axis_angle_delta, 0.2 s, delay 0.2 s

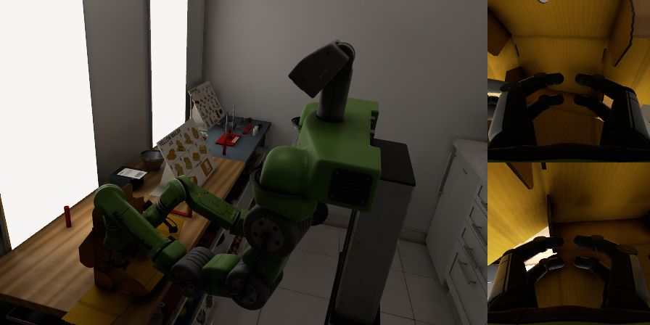R 614 -86 74, 59 14 -80, -8 99 11, 13, tips 19 -14 130, 18 15 131, -18 15 131, -18 -15 131. L 563 50 85, 1 -23 -97, 1 97 -23, 15, tips 18 16 131, 18 -15 131, -18 -15 130, -18 16 131. Base. Camera -18 826 848, 26 -88 -40, -95 -32 8

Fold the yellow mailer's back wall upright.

right position: -0.1 0.0 -0.5; rotation: 0.64 0.72 -0.27 0.3; gripper: 1.6; thumb: 0.0 -0.2 0.2; index: 0.0 0.0 0.0; middle: 0.0 0.0 0.0; ring: 0.0 -0.1 0.1
left position: 0.0 5.6 -0.1; rotation: 1.00 0.04 0.02 13.3; gripper: 1.4; thumb: 0.0 0.0 0.0; index: 0.0 0.0 0.0; middle: 0.0 0.0 0.0; ring: 0.0 -0.1 -0.1
base: 0.0 0.0 0.0
